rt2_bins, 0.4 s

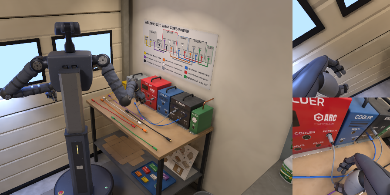R 242 -539 940, 24 15 -96, -32 -92 -23, 27, tips 15 26 124, 23 68 126, 6 68 125, -10 40 66, -22 39 60. L 289 200 986, 16 -11 -98, -86 -50 -9, 23, tips 15 -27 125, 24 -66 126, 7 -66 125, -10 -40 66, -22 -40 59. Base. Camera -1672 -212 1938, 88 -18 -44, -18 -98 3

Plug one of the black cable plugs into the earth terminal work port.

0 127 153 118 112 129 185 184 128 128 128 128 128 128 128 128 128 128 128 128 128 128 128 128 128 128 128 128 128 191 128 128 128 128 128 128 128 128 128 128 128 128 128 128 128 128 128 128
